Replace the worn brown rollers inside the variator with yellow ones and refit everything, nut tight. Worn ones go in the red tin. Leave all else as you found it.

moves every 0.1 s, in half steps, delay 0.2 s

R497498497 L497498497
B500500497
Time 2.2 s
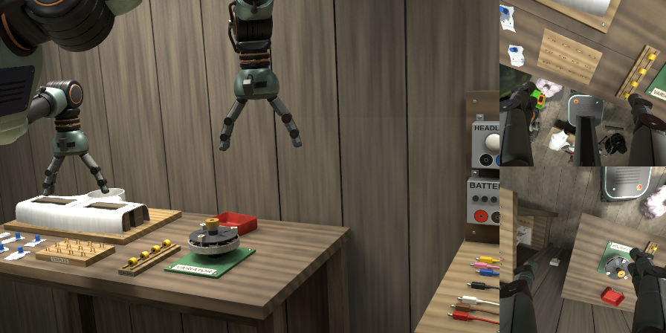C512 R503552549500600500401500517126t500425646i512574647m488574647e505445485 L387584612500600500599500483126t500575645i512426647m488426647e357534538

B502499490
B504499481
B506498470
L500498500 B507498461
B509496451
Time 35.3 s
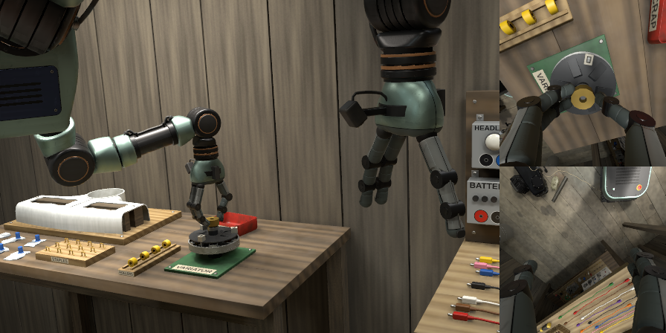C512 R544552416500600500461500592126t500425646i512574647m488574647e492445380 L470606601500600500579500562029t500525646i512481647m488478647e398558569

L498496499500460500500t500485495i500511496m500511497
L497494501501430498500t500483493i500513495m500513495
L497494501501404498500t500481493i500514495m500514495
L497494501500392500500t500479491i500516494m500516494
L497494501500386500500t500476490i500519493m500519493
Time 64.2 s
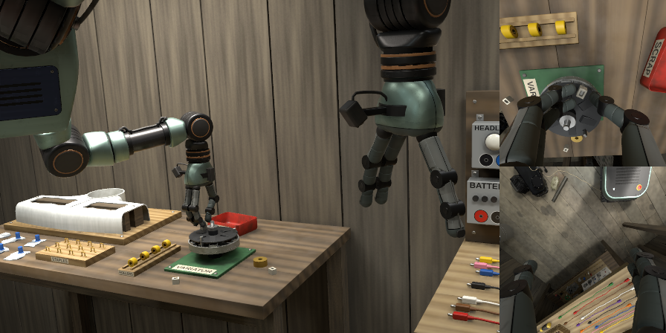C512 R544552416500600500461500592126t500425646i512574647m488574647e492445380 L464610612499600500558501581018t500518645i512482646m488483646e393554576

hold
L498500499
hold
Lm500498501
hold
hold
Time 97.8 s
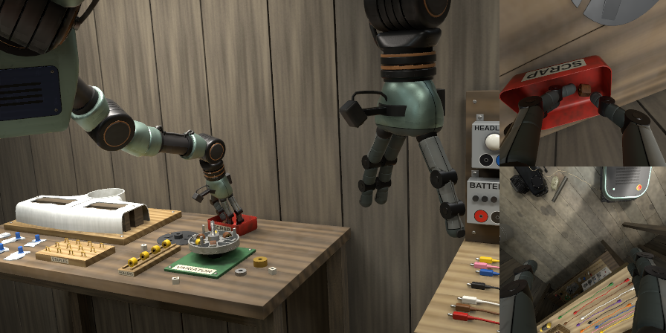C512 R544552416500600500461500592126t500425646i512574647m488574647e492445380 L476624659513593533441480578032t500519645i512482647m488459646e417543585

L490466492500502500500
L483464483497506503500
L468470466493514508500
L455476450491522512500
L438484433488530515500
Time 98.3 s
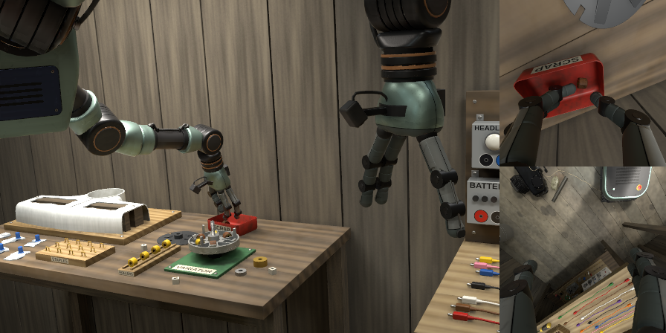C512 R544552416500600500461500592126t500425646i512574647m488574647e492445380 L475618658513594533442480579032t500519645i512482647m488459646e411545585

L429486423483536515500
L423490416482538514500
L421492411482540514500
L423492412480540513500
L427494418480538512500
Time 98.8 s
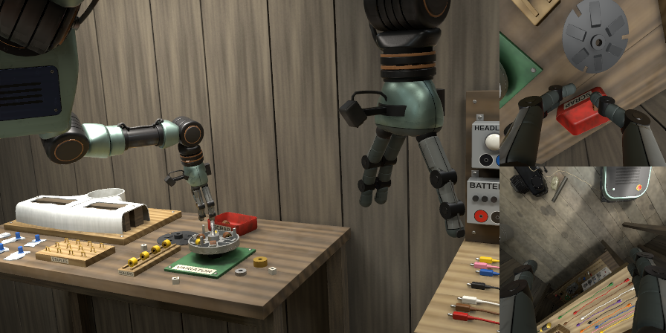C512 R544552416500600500461500592126t500425646i512574647m488574647e492445380 L459613640508598519469484594032t500519645i512482647m488459646e389548585

L435502429483534510500
L448510445484526507500
L465518463490518505500
L482522480495510502500
L493520491
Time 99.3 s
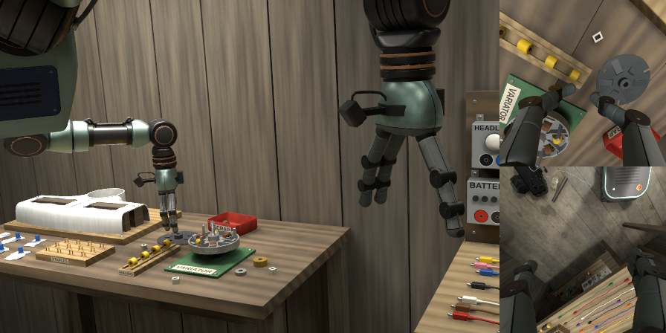C512 R544552416500600500461500592126t500425646i512574647m488574647e492445380 L443613621502600504499496600032t500519645i512482647m488459646e369542586

L499512497
L500504500
L497500501
hold
hold
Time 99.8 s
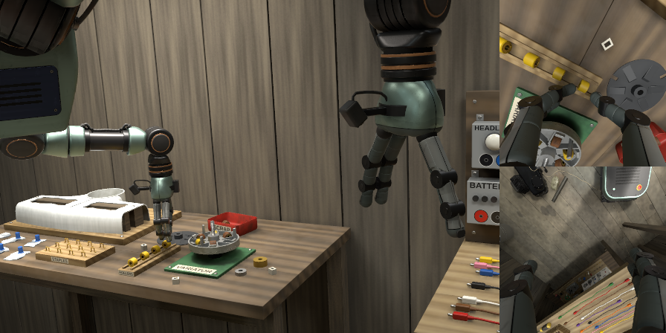C512 R544552416500600500461500592126t500425646i512574647m488574647e492445380 L440617617500600500505500600032t500519645i512482647m488459646e368544584

hold
hold
L498504499
L501510498
L501518498
L501520498498500499500
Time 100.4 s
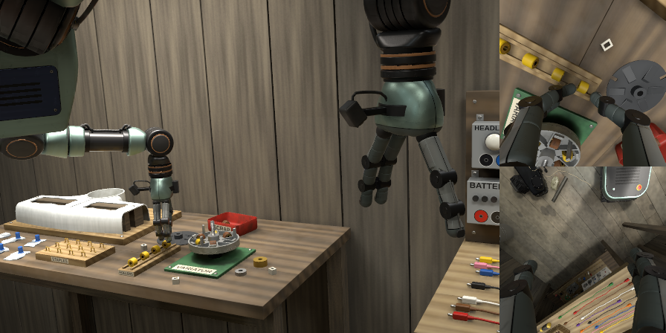C512 R544552416500600500461500592126t500425646i512574647m488574647e492445380 L439618617500600500505500600032t500519645i512482647m488459646e368544584

L498518499
L498512499500500500500
hold
hold
L498498499
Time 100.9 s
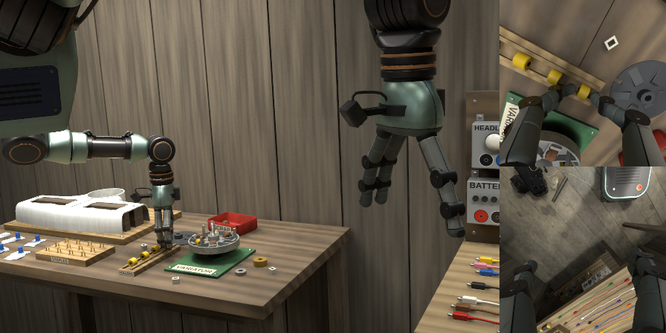C512 R544552416500600500461500592126t500425646i512574647m488574647e492445380 L440623617500600500505500600032t500519645i512482647m488459646e370547582

hold
Lt500496500i500504500
hold
Lt500496500i500504499
Li500504499
hold
Lt500499500i500504499
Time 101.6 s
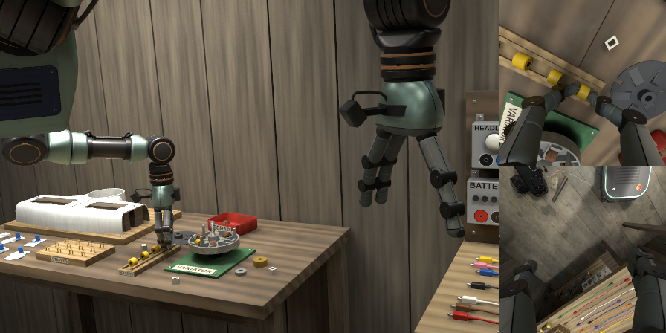C512 R544552416500600500461500592126t500425646i512574647m488574647e492445380 L440623617500600500505500600026t500515645i512486647m488459646e370547581

Lt500498500i500504500
Lt500497500
Lt500496500
Lt500495499i500504499
Li500505498
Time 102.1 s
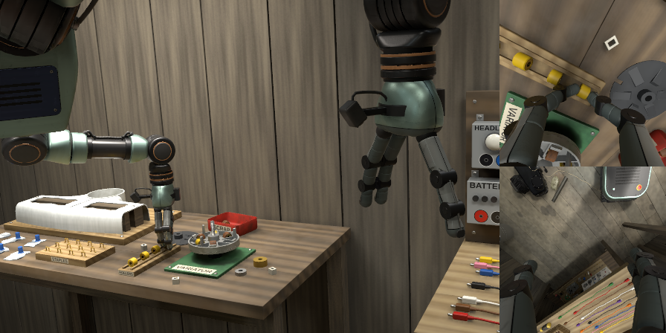C512 R544552416500600500461500592126t500425646i512574647m488574647e492445380 L440623617500600500505500600024t500515646i512488647m488459646e370547581

hold
hold
hold
L498496499
L498490499
L498480499
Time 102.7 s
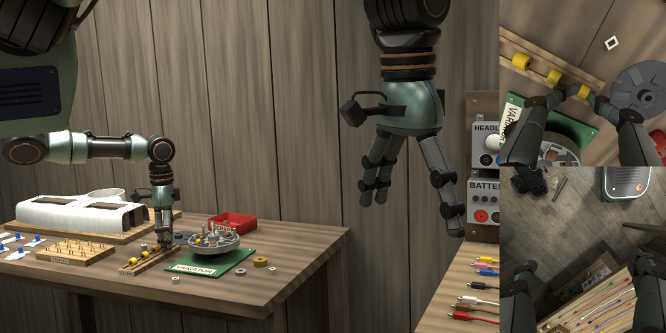C512 R544552416500600500461500592126t500425646i512574647m488574647e492445380 L440623617500600500505500600023t500514646i512487647m488459646e370547581

L501470496
L512458492
L527448485
L547442473499500497500
L563438465
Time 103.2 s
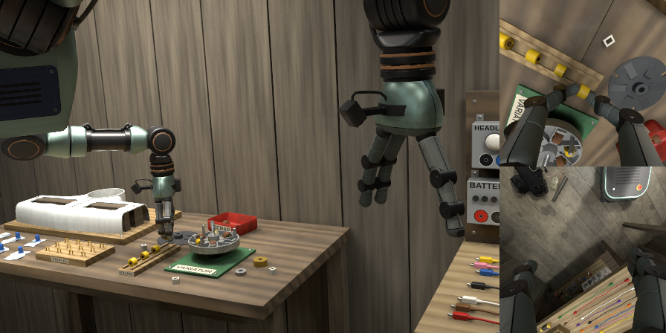C512 R544552416500600500461500592126t500425646i512574647m488574647e492445380 L441617616500600500505500600023t500513646i512487647m488459646e369544584

L574436460499500497500
L581434457499500497500
L581444457497498497500
L577462457
L573492458499500497500
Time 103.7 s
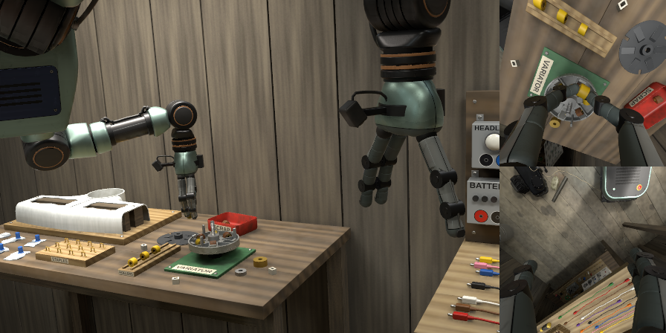C512 R544552416500600500461500592126t500425646i512574647m488574647e492445380 L460599606503600499505501600023t500513646i512487647m488459646e382550581

L567520462
L553546469499500497500
L539556479
L522552487
L511538494
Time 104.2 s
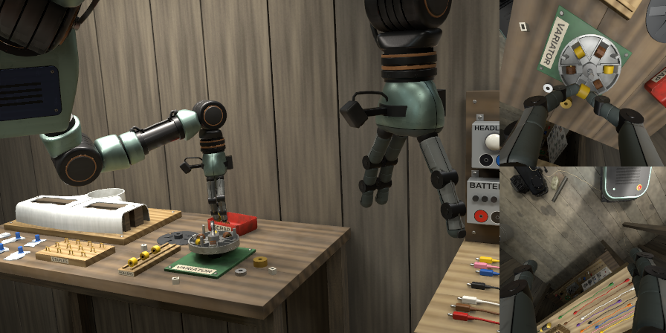C512 R544552416500600500461500592126t500425646i512574647m488574647e492445380 L477603597504600497505502600023t500513646i512487647m488459646e402558568

L503524499
L498514499
hold
hold
L497498501
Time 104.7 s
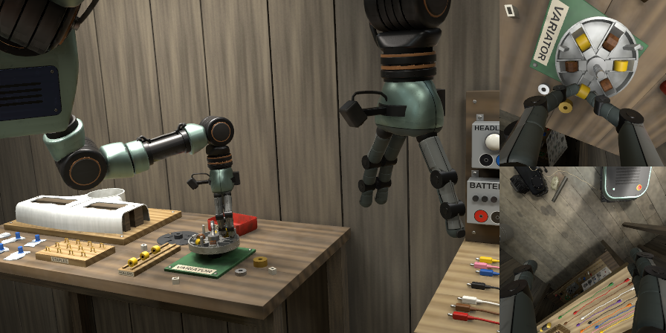C512 R544552416500600500461500592126t500425646i512574647m488574647e492445380 L480611596505600498505502600023t500513646i512487647m488459646e405559563

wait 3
L497498501
hold
hold
L497502501
L497504501
L497510501
L497512501
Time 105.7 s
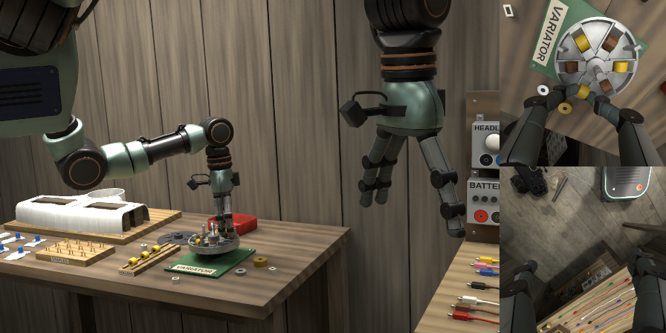C512 R544552416500600500461500592126t500425646i512574647m488574647e492445380 L480611596505600498504502600023t500513646i512487647m488459646e405559564

L498514499
L498514499
L498512499
L497506501
L497502501500498500500
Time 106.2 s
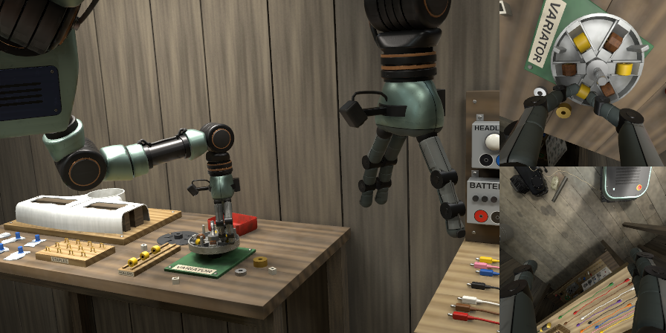C512 R544552416500600500461500592126t500425646i512574647m488574647e492445380 L480615596505600497504502600023t500513646i512487647m488459646e405560563

hold
hold
hold
Lt500503499i500497500
hold
Lt500503499
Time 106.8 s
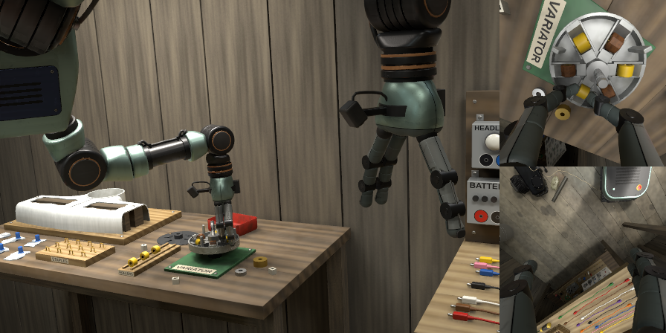C512 R544552416500600500461500592126t500425646i512574647m488574647e492445380 L480616596504600497504502600023t500513646i512487648m488459646e405560563

Lt500505500i500497500
hold
Lt500502500i500498499
hold
hold
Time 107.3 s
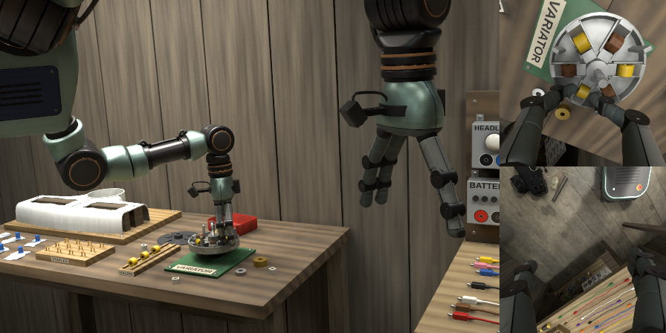C512 R544552416500600500461500592126t500425646i512574647m488574647e492445380 L480616596504600497504502600030t500518645i512484648m488459646e405560563

hold
L498494499
L498488499
L498478499
L497470501500502500500
L494464504500508500500
L489460506500516500500
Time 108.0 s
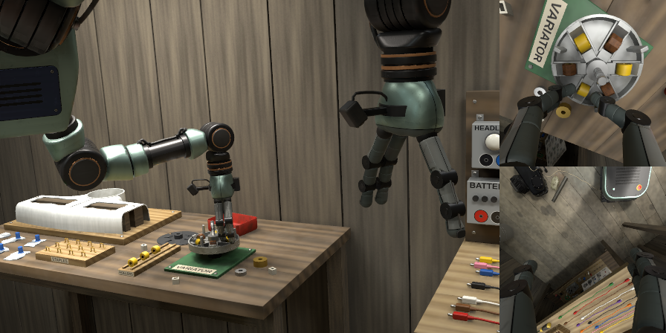C512 R544552416500600500461500592126t500425646i512574647m488574647e492445380 L480614596504600498504502600032t500520645i512482647m488459646e405559563

L473462513503534503500
L460468521505552504500
L447478526504572506500
L438490532505586509500
L443506529503580508500
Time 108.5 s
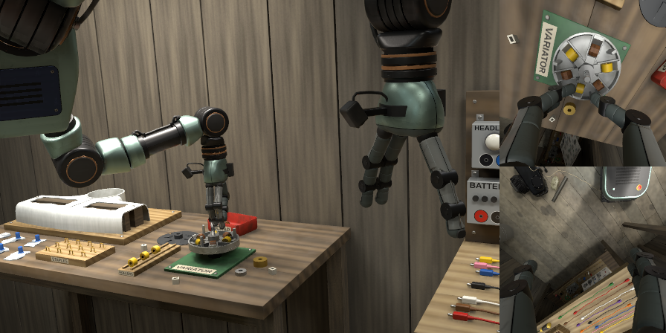C512 R544552416500600500461500592126t500425646i512574647m488574647e492445380 L477605598503600498521501598032t500520645i512482647m488459646e402558567

L452518524502568507500
L467524517502546505500
L479526509501526503500
L492522503499512502500
L496514500
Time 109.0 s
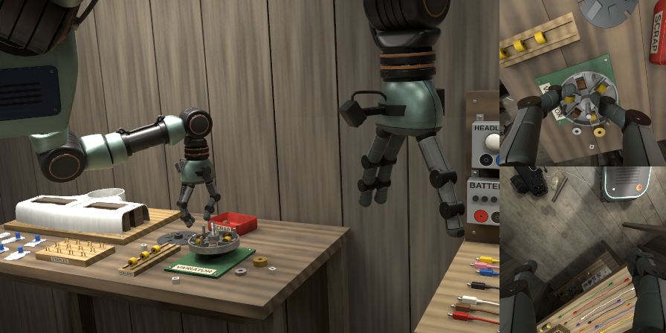C512 R544552416500600500461500592126t500425646i512574647m488574647e492445380 L463607606496600502578502562032t500520645i512482647m488459646e392556573

L498506499
hold
hold
hold
Li500487500m500513501
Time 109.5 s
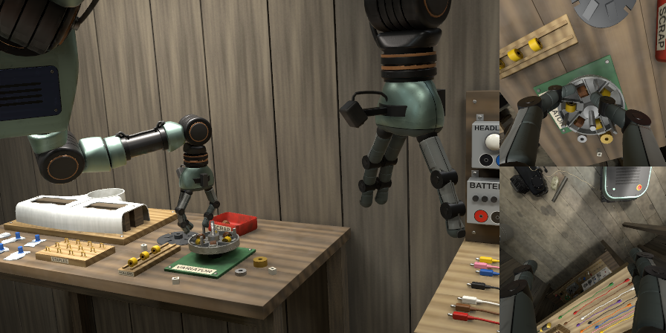C512 R544552416500600500461500592126t500425646i512574647m488574647e492445380 L462610606495600502582503558032t500520645i512482647m488459646e392556572

Lm500512501
Li500486501m500513501
Li500486500m500513500
Li500489499m500512499
Li500492499
hold
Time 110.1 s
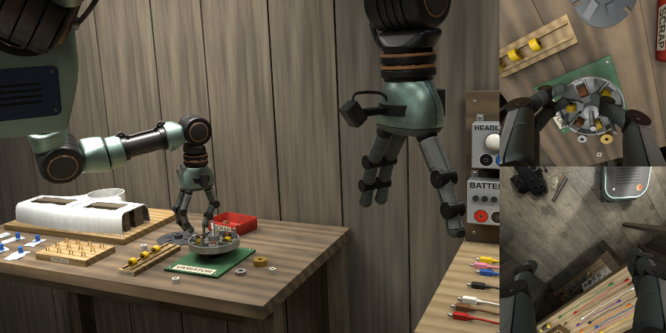C512 R544552416500600500461500592126t500425646i512574647m488574647e492445380 L462610606495600502582503558032t500520645i512467647m488474647e392556572

hold
hold
L498502499
L498506499
L498512499503498499500
L498516499
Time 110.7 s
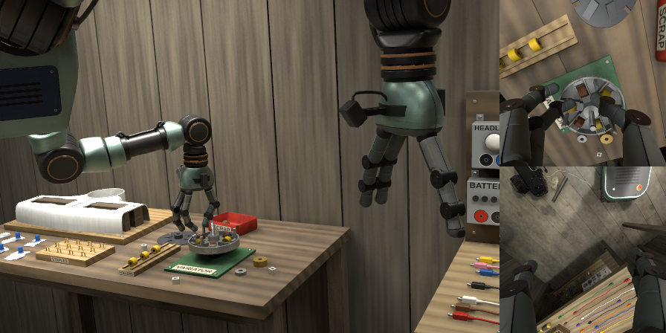C512 R544552416500600500461500592126t500425646i512574647m488574647e492445380 L462610606495600502582503558032t500520645i512459646m488482646e392556572

L499520497
L501518498
L500514500
L499508502
hold
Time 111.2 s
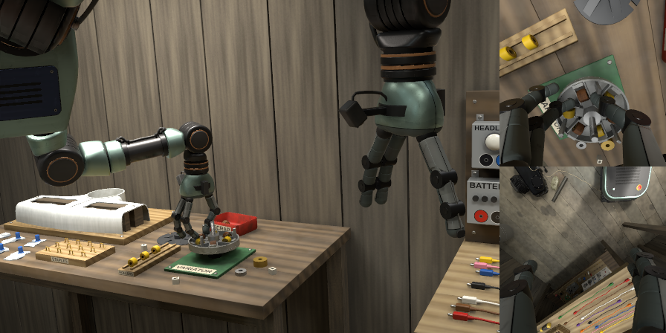C512 R544552416500600500461500592126t500425646i512574647m488574647e492445380 L462615606496600503581502559032t500519645i512459646m488482646e392558570

hold
hold
Lt500496500m500503500
hold
Lt500496500
Lt500497500m500503500
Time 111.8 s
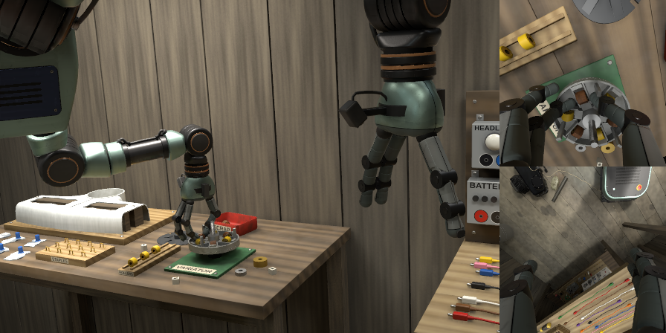C512 R544552416500600500461500592126t500425646i512574647m488574647e492445380 L462616606496600503581502559030t500518645i512459646m488483646e392558570

hold
Lm500503500
hold
Lm500503500
hold
Lt500498500m500503500
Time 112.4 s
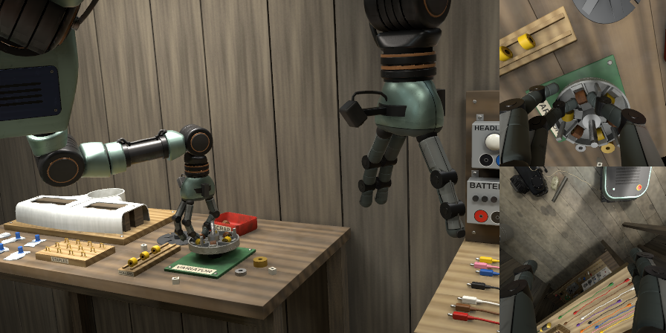C512 R544552416500600500461500592126t500425646i512574647m488574647e492445380 L462616606496600503581502559025t500515645i512459646m488486647e392558570

Lm500503500
Lt500497500m500504500
L498498499m500505499
L498496499
L498490499
L497478501
L497470501
L501462509501492498500
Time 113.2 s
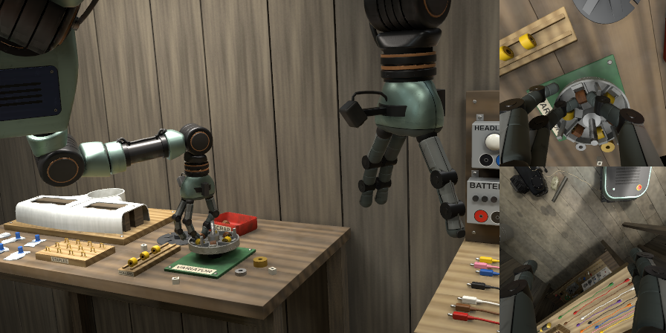C512 R544552416500600500461500592126t500425646i512574647m488574647e492445380 L462615606496600503581502559024t500514646i512459646m488487648e392558570

L505456521504482495500
L512456546507464488500
L519464566509446482500
L526474588510428474500
L529488602509418467500
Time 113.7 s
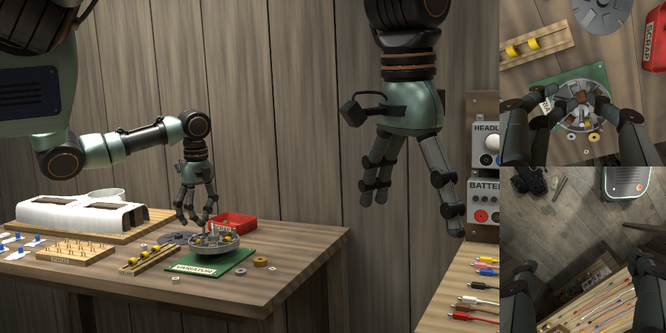C512 R544552416500600500461500592126t500425646i512574647m488574647e492445380 L463606611499600506572497569024t500514646i512459646m488487648e391555575

L530502611506412464500
L532514609503412460500
L533520612498410456500
L531522607496416455500
L526526592494428461500
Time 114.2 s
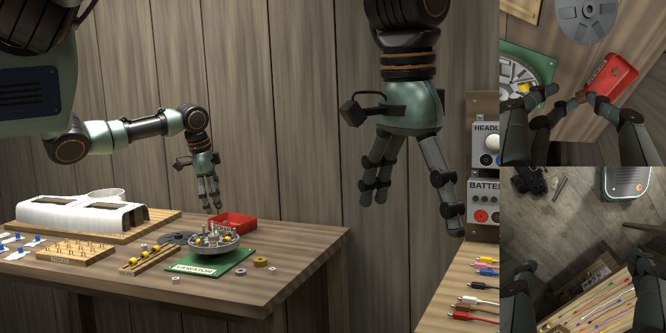C512 R544552416500600500461500592126t500425646i512574647m488574647e492445380 L472604637519597518505481598024t500514646i512459646m488487648e393548585

L522532575494442465500
L515534549495462474500
L507534526497478486500
L502526507500490494500
L500518500
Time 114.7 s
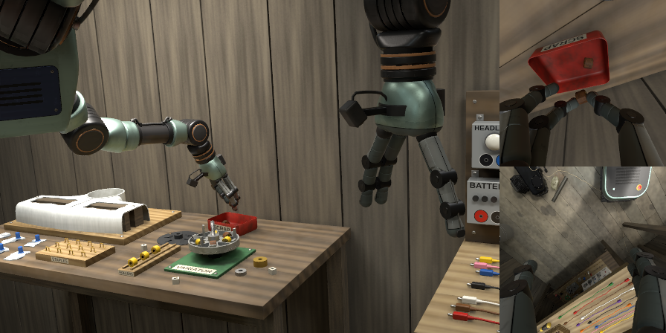C512 R544552416500600500461500592126t500425646i512574647m488574647e492445380 L479612660535589529445495583024t500514646i512459646m488487648e402544588

L499508497
hold
hold
hold
hold
hold
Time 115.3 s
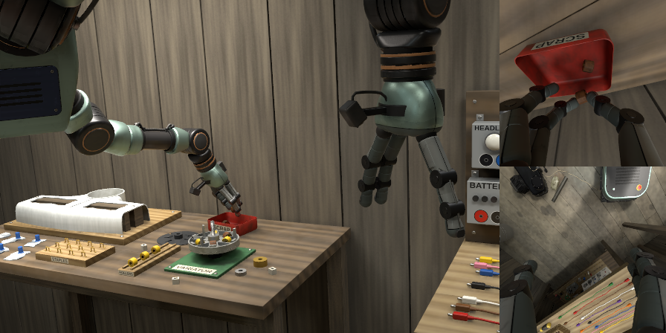C512 R544552416500600500461500592126t500425646i512574647m488574647e492445380 L480616661537588530441496581024t500514646i512459646m488487648e405544587

L499498497
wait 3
L498502499
L498506499
L499514497
L499520497
L498522499
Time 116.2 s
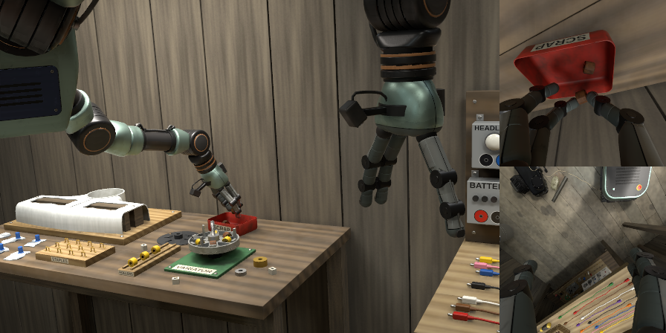C512 R544552416500600500461500592126t500425646i512574647m488574647e492445380 L480617661537588530441496581024t500514646i512459646m488487648e406544587

L498522499
L498516499
L498510499
L498502499
hold
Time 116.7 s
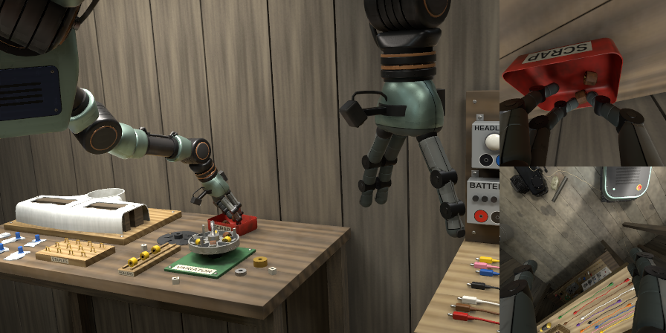C512 R544552416500600500461500592126t500425646i512574647m488574647e492445380 L480623661537588530441496581024t500514646i512459646m488487648e409544586

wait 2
Lt500504499m500496500
Lt500503499m500497499
Lt500503499
Lt500505500m500497500
Lt500503500
